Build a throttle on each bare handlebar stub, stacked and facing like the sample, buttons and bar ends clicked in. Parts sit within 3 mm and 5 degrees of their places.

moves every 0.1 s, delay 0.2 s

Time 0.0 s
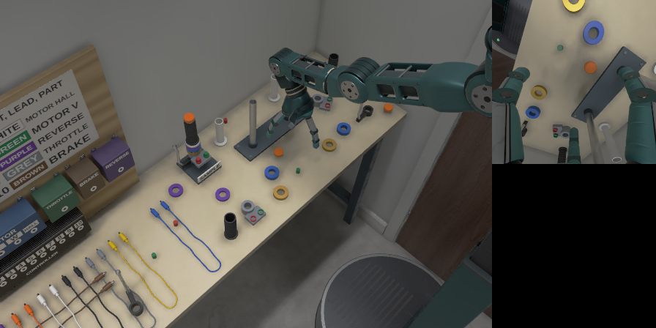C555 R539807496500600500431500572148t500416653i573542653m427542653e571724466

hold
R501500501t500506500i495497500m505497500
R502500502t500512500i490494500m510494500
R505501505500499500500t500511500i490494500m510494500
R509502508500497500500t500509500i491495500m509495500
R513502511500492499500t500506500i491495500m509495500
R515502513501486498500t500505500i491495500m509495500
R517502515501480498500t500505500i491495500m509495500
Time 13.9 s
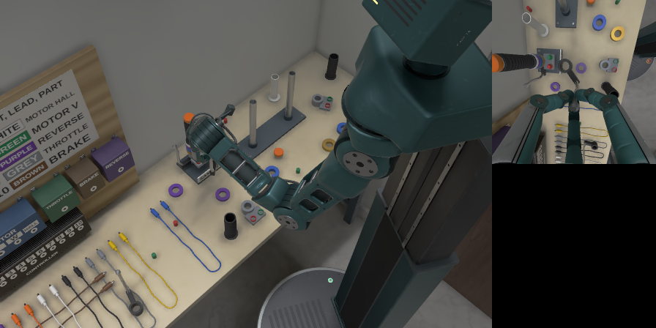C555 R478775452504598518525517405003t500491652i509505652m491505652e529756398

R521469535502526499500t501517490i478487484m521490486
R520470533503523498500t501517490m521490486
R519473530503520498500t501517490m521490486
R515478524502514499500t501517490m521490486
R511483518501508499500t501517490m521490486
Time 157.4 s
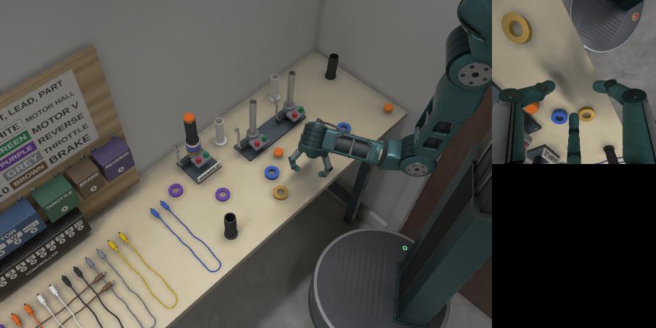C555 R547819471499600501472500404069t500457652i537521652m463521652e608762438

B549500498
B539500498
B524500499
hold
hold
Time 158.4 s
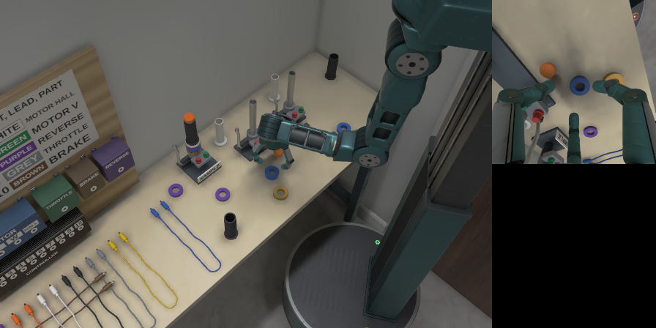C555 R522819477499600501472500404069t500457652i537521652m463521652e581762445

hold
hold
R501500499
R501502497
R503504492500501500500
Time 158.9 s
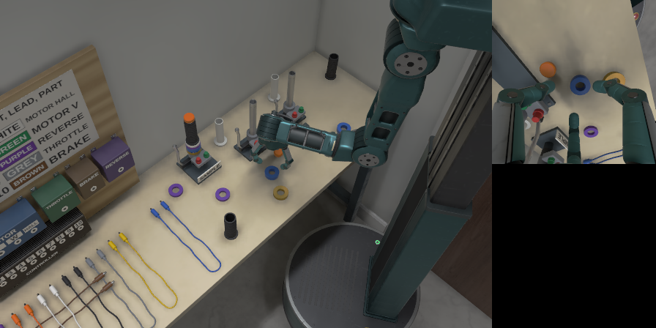C555 R522819477499600501472500404069t500457652i537521652m463521652e581762445

R506506487500502500500
R509508481499503500500
R511510476499504500500
R512512474499504500500
R511512475500504500500
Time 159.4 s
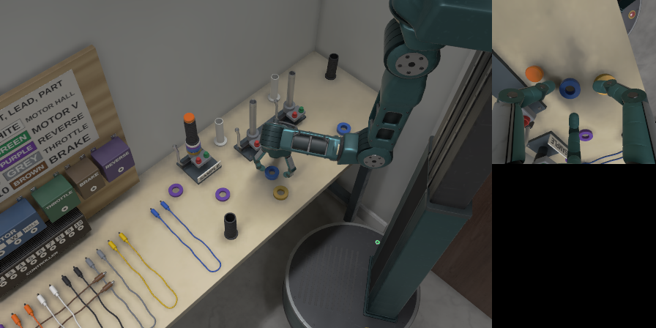C555 R524822471499600500468500405069t500457652i537521652m463521652e584762444

R508511480500504500500
R506510485499503499500
R504507492
R501503497
R500501499
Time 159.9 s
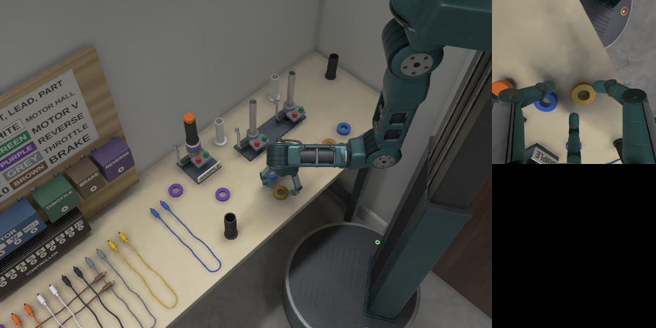C555 R529828460500600500462500407069t500457652i537521652m463521652e588762444

hold
hold
R500500500
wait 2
R500501500
R499502500
R499506500
R499509500
R500510500
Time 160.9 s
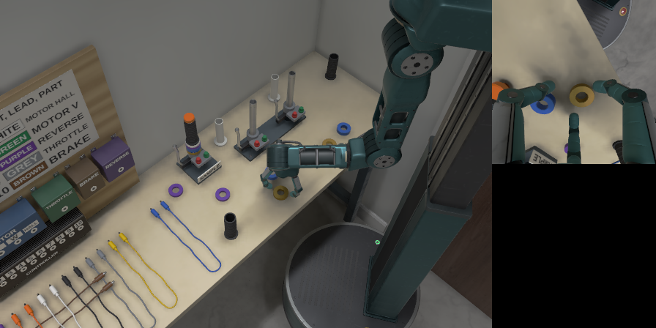C555 R529829459500600500462500407069t500457652i537521652m463521652e588762444

R500510500t500502500i498499500m502499500
R500507500t500508500i493496500m507496500
R500504500t500512500i490494500m510494500
Rt500502500i497498500m503498500
R501501500501500500500t500504499i493496498m508495498
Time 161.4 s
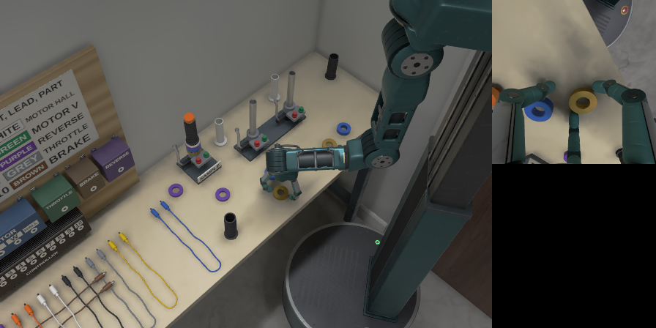C555 R529834459500600500462500407065t500460652i535520652m465520652e587762444

Rt500506497i489494496m511493496
Rt500509497i488493496m513492496
hold
hold
hold
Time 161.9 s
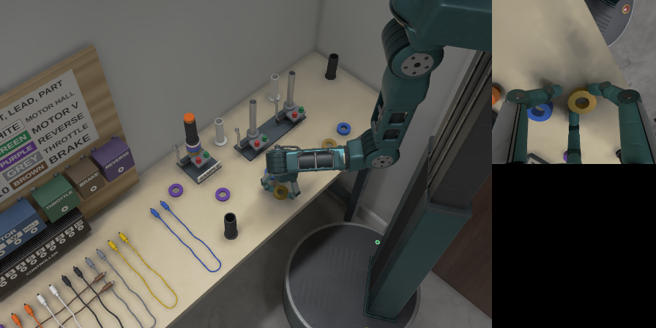C555 R529834459500600500462500407048t500471650i529517651m471517651e587762444

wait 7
R501499500
R500498500
R500498500
hold
R500499500
R500500500
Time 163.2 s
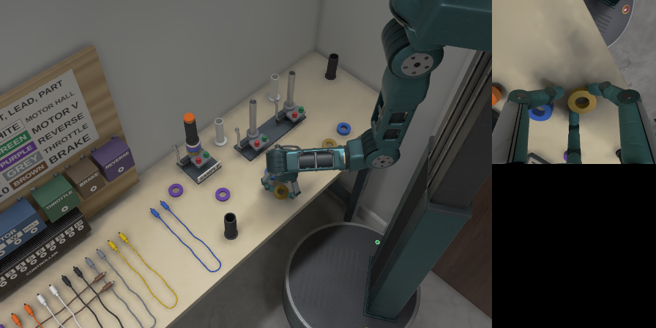C555 R529834459500600501462500407046t500473649i529517651m471517652e587762444

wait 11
R500498500
R500495500
R500489501
R499482502500499500500
R498474506500497500500
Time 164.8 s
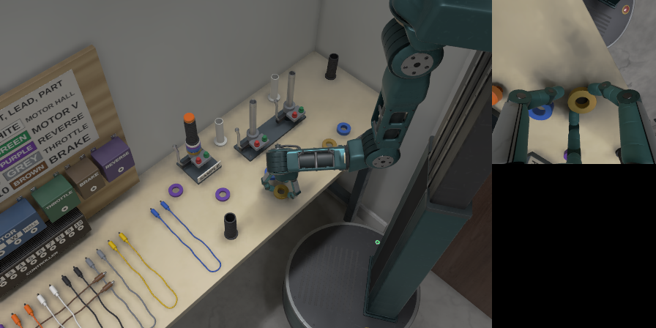C555 R529833459500600501462500407046t500473649i529517651m471517652e587762444

R496468511500494500500
R493461516501491499500
R491457519502488499500
R490455522502487500500
R490454523501486500500
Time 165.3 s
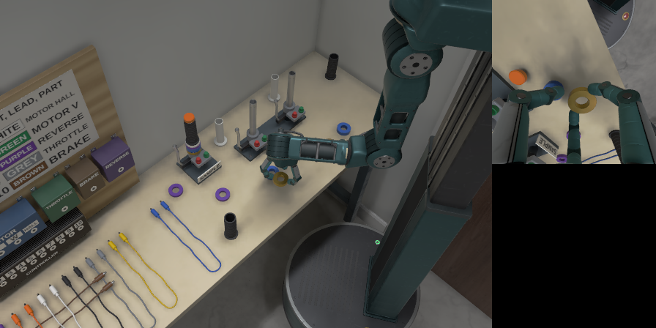C555 R528820463500600501468501405046t500473649i529517651m471517652e588762444

R489454523501486499500
R488455523501486499500
R486456525500486499500
R484458526499486500500
R481462528499487500500
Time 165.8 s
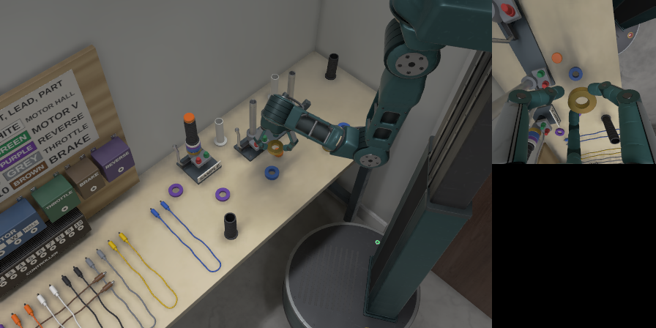C555 R522793476500600503495503400046t500473649i529517651m471517652e580762445

R479468530499487500500
R478478530499489500500
R479488528499492500500
R482495522500495500500
R486498516
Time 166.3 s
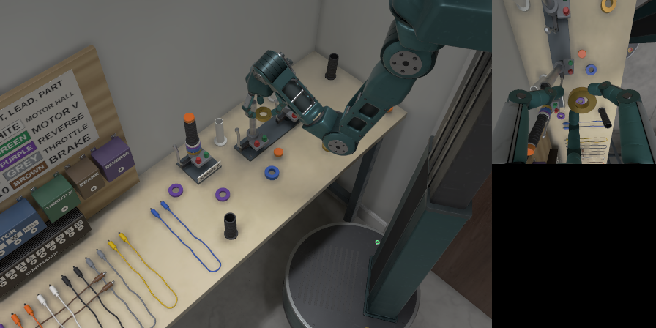C555 R511775491500600500519500402046t500473649i529517651m471516652e562758453

R492499509500499500500
R496500505
hold
hold
hold
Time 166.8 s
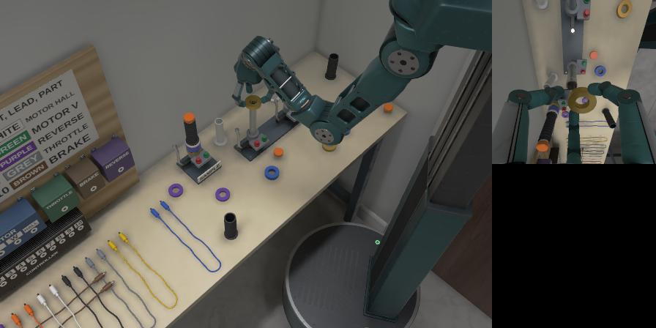C555 R505774499500600500524500403046t500473649i529517651m471516652e556756458

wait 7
R500499501
R500500504
R500502510500500501500
R500504514
R500506513499500501500
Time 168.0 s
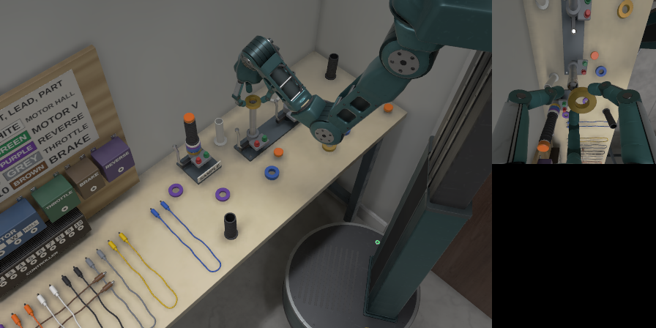C555 R505774500500600500524500403046t500473649i529517651m471516652e556756459

R500509508
R500509504
R500509500
R500510499
R500512499
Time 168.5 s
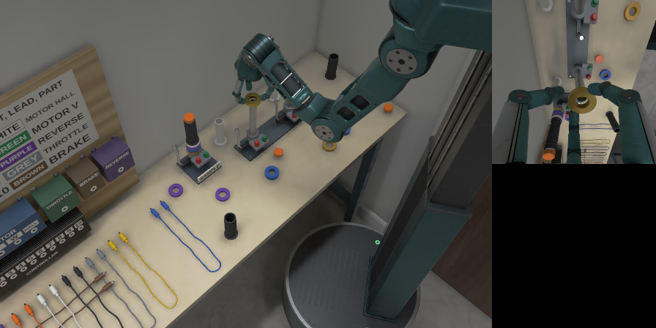C555 R505778505499600499524499403046t500473649i529517651m471516652e557756460

R500516500498500500500
R500519501495500499500
R500519501491500498500
R499517502488500497500
R499518502485500496500
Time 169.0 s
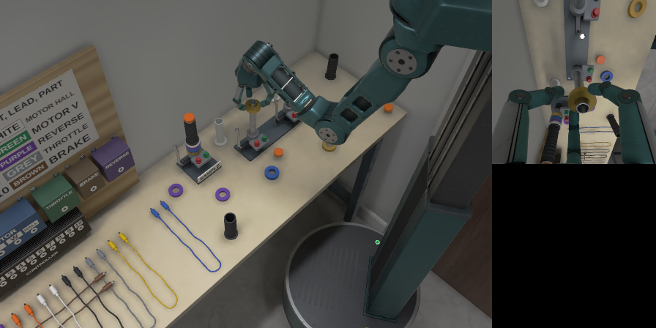C555 R505786505500600495524496403046t500473649i530517651m472516652e559757460

R499519502484500496500
R499519502484500496500
R500519501485501496500
R500519501487501497500
R500520500490500498500
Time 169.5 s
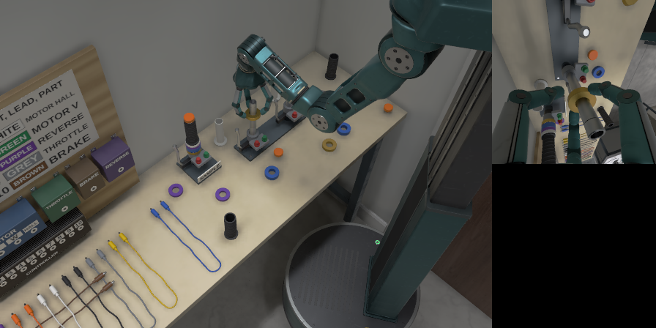C555 R505796506507595469523468408046t500473649i530517651m472516652e555753468

R500523500
R500525499499500500500
R500526499
R500525500
R500520500
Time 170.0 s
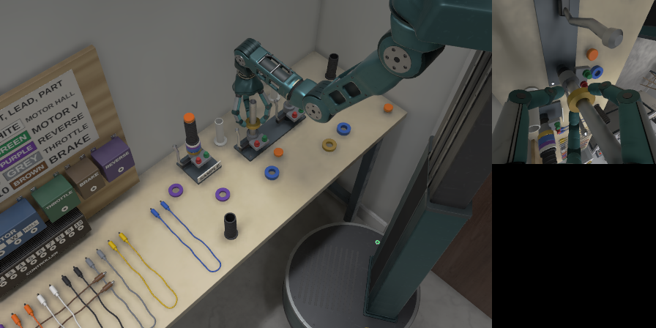C555 R505808505510589455521454414046t500473649i530517651m472516652e552750473

R500513499
R500507499
R500504500
hold
R500502500
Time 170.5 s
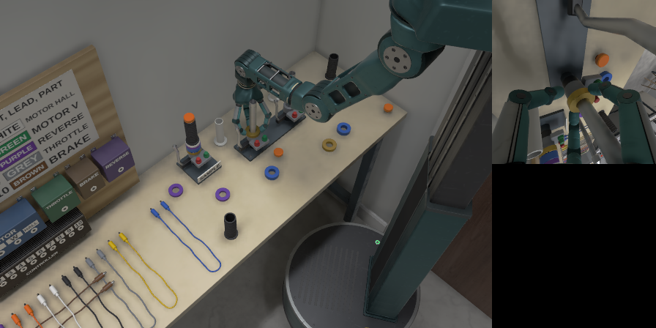C555 R505817505510589455521454414046t500473649i530517651m472516652e552750473

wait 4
R500502500
hold
hold
Rt500497501i492495498m507496498
R500501500t500491503i499499500m500500499
Rt500487503i505503501m494504501
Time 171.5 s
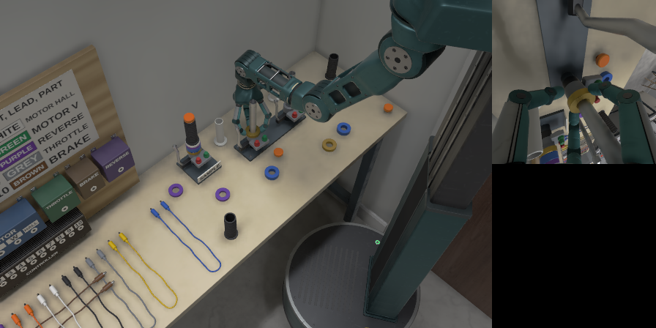C555 R505817505510589455521454414046t500473649i530517651m472516652e552750473

Rt500488502i506503501m493504501
Rt500493501i506504501m493504501
Ri503502500m497502500
hold
R500498501
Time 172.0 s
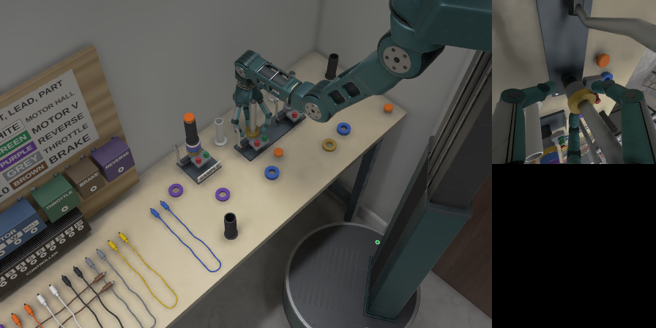C555 R505818505510589455521454414066t500459653i536521653m465520652e552750473

R500497502
R499492504
R498486506
R498479506502502500500
R499473503505505499500
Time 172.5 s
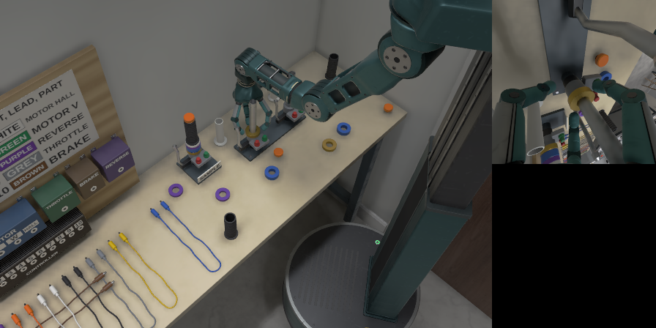C555 R504815507510589455521454414066t500459653i536521652m464521652e552750473

R502471493509509498500
R507471484512513497500
R514476477515516498500
R520482473516518499500t500499500m499500500
R525493471514518499500
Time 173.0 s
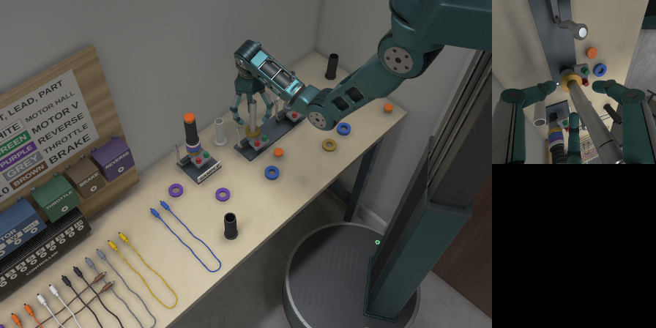C555 R506801504506595469506468405067t500459653i536521652m464521652e554753468

R526505471513519499500
R524518471511520499500
R520529470509522499500
R515536471506523499500
R512539474504523498500
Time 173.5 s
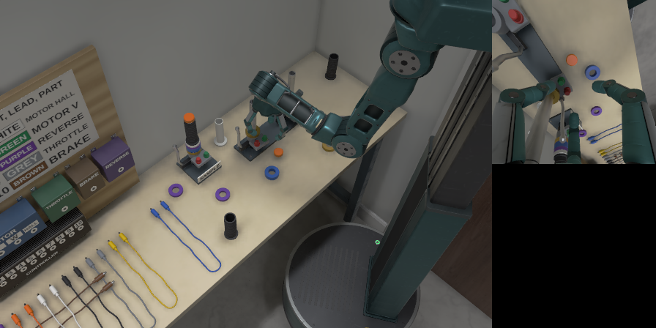C555 R518803489499600493471493405067t500458653i536521652m464521652e570760451

R509538479503520499500
R506534484502517500500
R504528490501512500500
R502522494500506500500
R500514497500502500500
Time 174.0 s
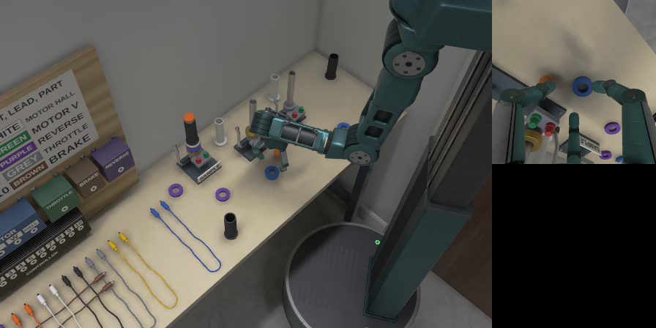C555 R523822478500600500438500422067t500458653i536521652m464521652e576762446

R500507499
hold
R500501500
hold
hold
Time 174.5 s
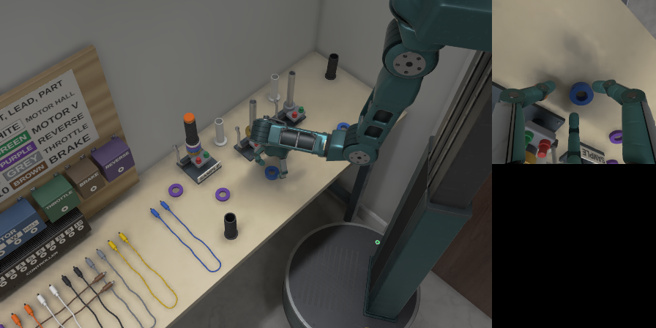C555 R524828477500600500435500424067t500458653i536521652m464521652e576761446

hold
R500501501
R500502501
R500506500
R500510500
R500511500
R500511500t500503500i498499500m502499500
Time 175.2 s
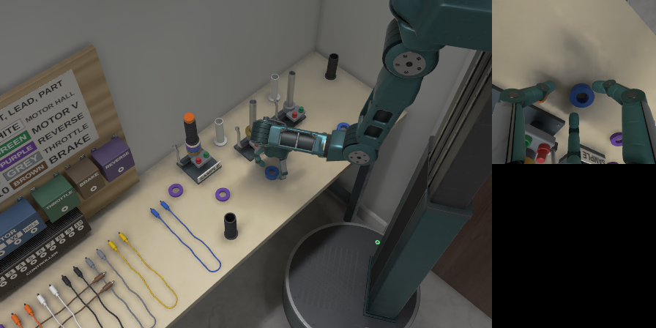C555 R524830477500600500435500424067t500458653i536521652m464521652e575761446

R500508500t500509500i493496500m507496500
R500504500t500506500i496498500m504498500
Rt500504499i494497499m506497499
Rt500502500i499499500m501499500
Rt500505500i496498500m504498500
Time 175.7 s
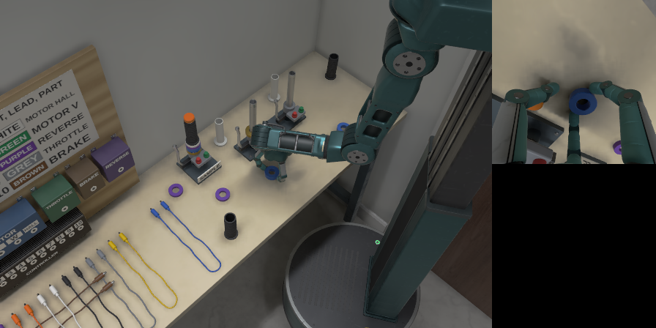C555 R524834477500600500436500424054t500465652i531518652m469518652e575761447

hold
Ri500500501m500500501
Rt500502499i497498499m503498499
Rt500504498i492496497m508496497
Rt500507497i489493496m511493496
hold
Rt500503499
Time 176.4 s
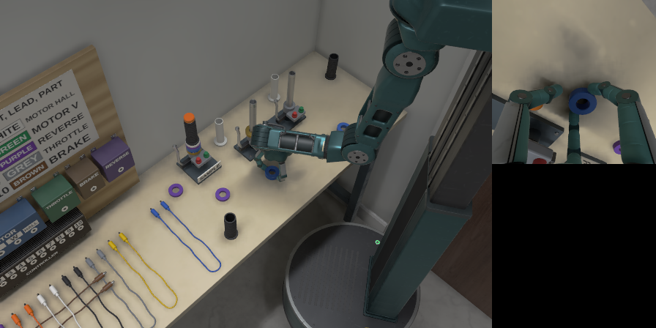C555 R524834477500600500436500424048t500471652i529517652m471517652e575761446

hold
R500498500
R500496501
R500489501
R500482501500499500500
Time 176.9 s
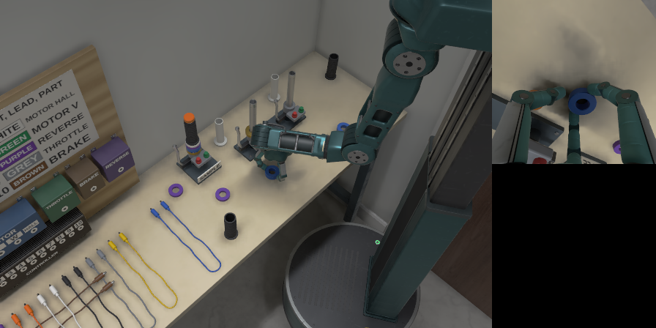C555 R524833477500600500436500424044t500476650i528516652m471517652e575761446

R499473503500495499500
R498465506500491499500
R496458510500486499500
R495455514500482499500
R494453517501480499500
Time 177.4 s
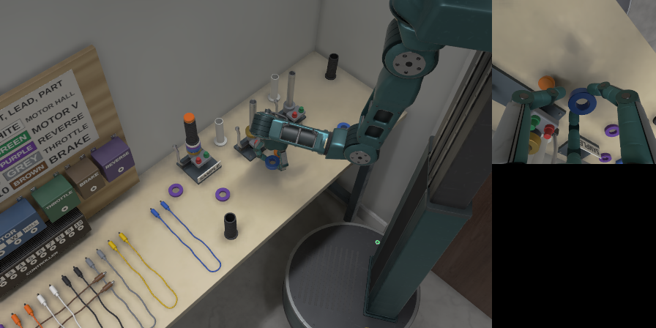C555 R523819479500600501443501418043t500476650i528516652m471517652e576762446

R493452518500479499500
R492451519500479499500
R491452519499480500500
R488454518499480500500
R485457518499480500500
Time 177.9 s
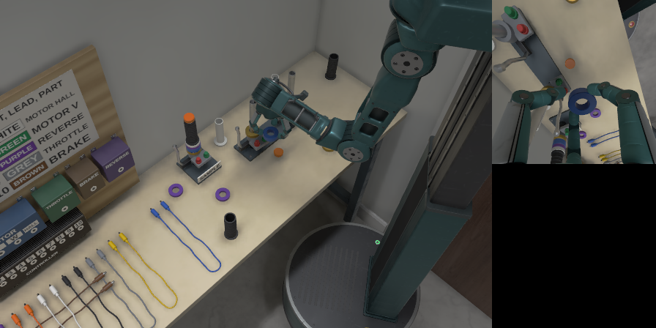C555 R520793488501600501477501403043t500476650i528516652m471517652e573761448

R481465517499483501500
R478474516499486501500
R479485513499491500500
R482492510500496500500
R488497506
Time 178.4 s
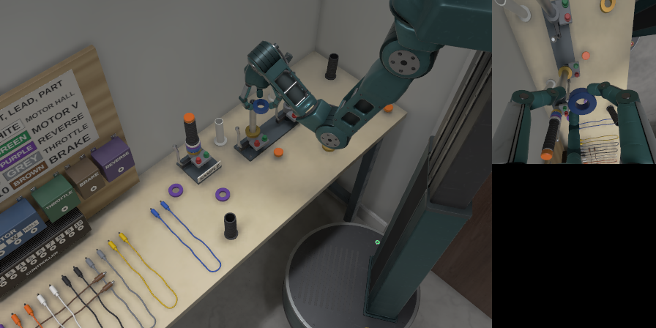C555 R510775497500600499508499400043t500476650i528516652m471517652e560757456

R494499503
hold
hold
hold
hold
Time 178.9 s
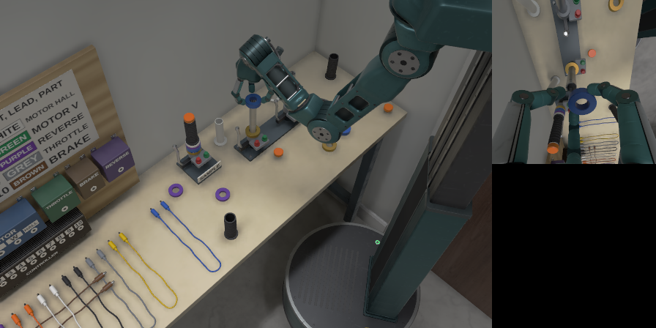C555 R506773500501600499510499401043t500476650i528516652m471517652e554755459

hold
R500500502
R500501504
R500503510499500500500
R500505514499499501500
R500508513
R500511507
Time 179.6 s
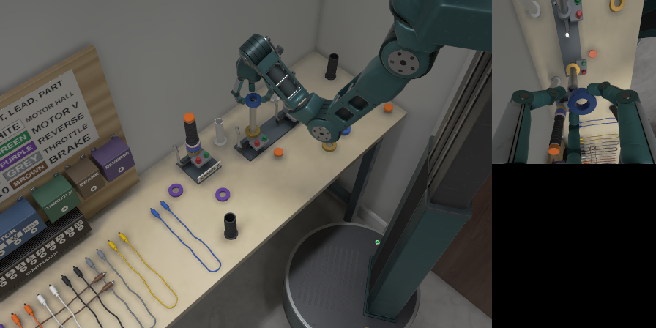C555 R506774502501600498510498401043t500476650i528516652m471517652e554755460

R500510502
R500509500
R500511500
R500515500499500500500
R500518500496500500500
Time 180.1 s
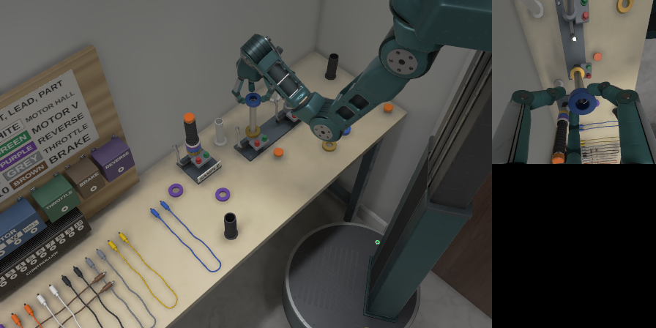C555 R506779506500600498511498401043t500476650i528516652m471517652e556755461

R500520501493500499500
R500520502489500499500
R500519502486500499500
R500519502484500498500
R500520502482500498500
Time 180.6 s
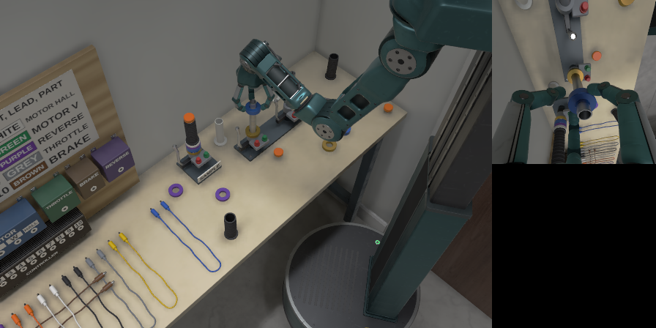C555 R505789506501599488511488401043t500476650i528516652m471517652e557755462

R500520502483500499500
R500519501486500499500
R500520501490500499500
R500523500494501499500
R501526500497501500500
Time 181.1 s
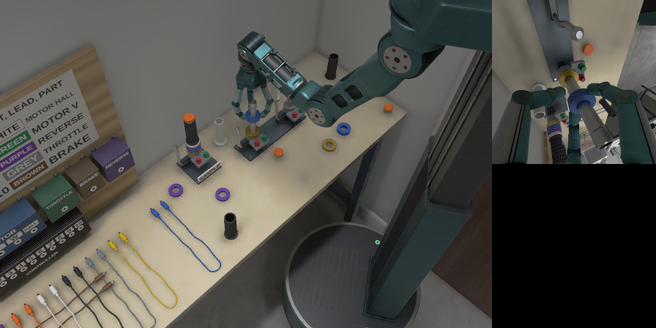C555 R505799506504591458510458410043t500476650i528516652m471517652e554751471

R500526500
R500521500
R500515500
R500509500
R500505500
